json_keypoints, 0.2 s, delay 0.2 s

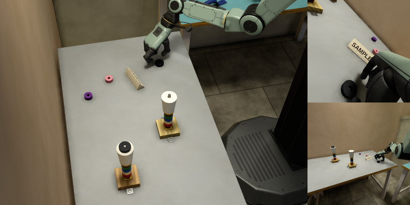R 552 -320 825, 0 0 -100, 94 33 0, 30, tips 22 23 129, 22 91 131, 8 52 90, -14 48 80. Camera 1012 1035 2228, -20 -61 -77, -95 30 1
{"arm": {"points": [552.0, -319.4, 944.8, 528.4, -327.9, 824.9, 575.3, -311.5, 824.8], "thumb": [21.5, 22.5, 129.0], "index": [21.6, 90.7, 130.9], "middle": [8.2, 52.0, 89.9], "ring": [-13.7, 48.4, 79.7]}}

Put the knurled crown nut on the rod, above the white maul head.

{"arm": {"points": [547.8, -308.2, 928.3, 524.1, -316.7, 808.4, 571.2, -300.3, 808.3], "thumb": [21.8, 22.7, 129.2], "index": [21.2, 90.8, 130.9], "middle": [8.2, 51.6, 89.4], "ring": [-13.8, 48.4, 79.8]}}
